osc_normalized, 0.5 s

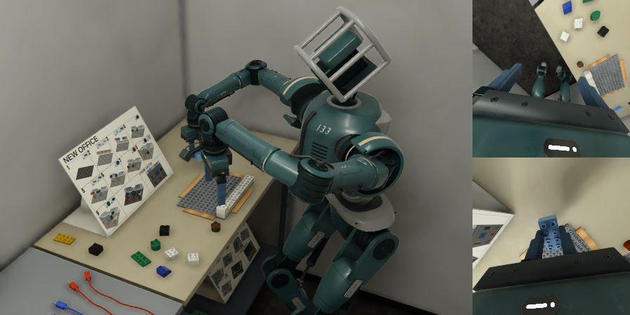R 384 -428 86, 0 -1 -100, -96 -27 0, 31. L 468 111 297, 0 0 -100, 0 -100 0, 110. Base. Camera 780 1214 1103, -27 -81 -52, -95 32 1

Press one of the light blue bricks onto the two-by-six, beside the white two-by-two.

[-0.134, 0.558, -0.012, -0.008, -0.005, -0.569, 1.00, 0.000, 0.000, 0.000, 0.000, 0.000, 0.000, -1.00, 0.000, 0.000, 0.000]
